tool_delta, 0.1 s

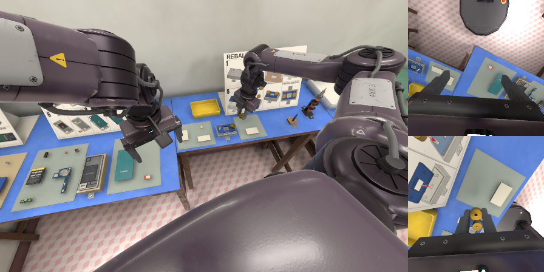R 182 582 520, 0 100 -1, 66 -1 -75, 23. L -123 384 224, 0 100 0, -85 0 -52, 110. Camera 662, 0 82 57, 100 0 0

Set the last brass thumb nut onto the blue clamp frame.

R484494499500500447492 L500500500500500500500
